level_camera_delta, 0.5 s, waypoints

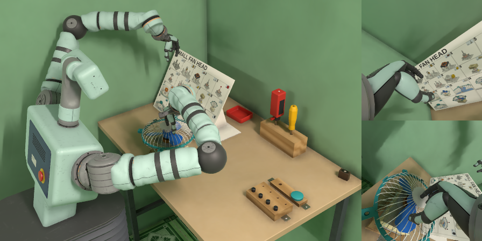R -79 849 1290, -1 100 0, -38 -1 92, 31, tips 13 9 104, 13 69 105, 5 37 62. L -69 695 1585, 0 100 0, -61 0 -79, 28, tips 13 -11 104, 12 -68 105, 5 -37 62. Base. Camera 1006, -3 54 84, 100 5 0

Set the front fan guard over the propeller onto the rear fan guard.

R501497500514500505498t500502500i500499500m500500500 L500500500500500501501t499500500i500500500m500500500 B500500500
